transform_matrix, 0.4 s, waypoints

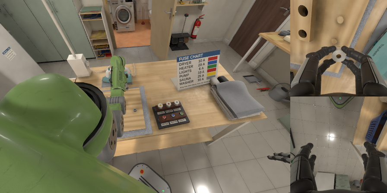R 469 -411 205, 0 1 -100, 58 81 1, 126, tips 18 -74 147, 18 74 147, -18 74 147, -18 -74 147. L 480 558 65, 0 0 -100, 48 88 0, 12, tips 19 14 145, 18 -14 146, -18 -13 145, -18 14 146. Base. Head 37 53. Camera 94 47 766, 48 36 -80, 60 -80 0
right matrix: -0.812 0.584 0.002 0.469 0.584 0.812 0.005 -0.411 0.001 0.006 -1.000 0.205; gripper: 0.126; thumb: 0.018 -0.074 0.147; index: 0.018 0.074 0.147; middle: -0.018 0.074 0.147; ring: -0.018 -0.074 0.147
left matrix: -0.879 0.477 0.001 0.480 0.477 0.879 0.000 0.558 0.000 0.000 -1.000 0.065; gripper: 0.012; thumb: 0.019 0.014 0.145; index: 0.018 -0.014 0.146; middle: -0.018 -0.013 0.145; ring: -0.018 0.014 0.146
base: 0.000 0.000 0.000
head: 0.648 0.920

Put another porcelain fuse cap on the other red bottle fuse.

right matrix: -0.812 0.584 0.003 0.468 0.584 0.812 0.007 -0.412 0.002 0.007 -1.000 0.206
left matrix: -0.997 -0.072 0.004 0.474 -0.072 0.997 -0.005 0.463 -0.003 -0.005 -1.000 0.091; gripper: 0.000; thumb: 0.019 0.005 0.141; index: 0.018 0.003 0.138; middle: -0.018 0.001 0.139; ring: -0.018 -0.003 0.138
head: 0.634 0.919
